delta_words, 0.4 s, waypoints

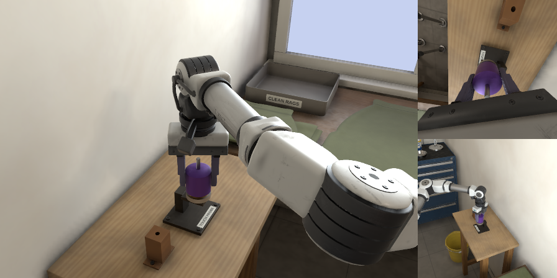R -16 498 638, 0 100 0, -100 0 -1, 51. Camera 1451, 1 53 85, 100 -1 0

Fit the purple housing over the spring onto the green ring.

R down 3 cw 6 close 8
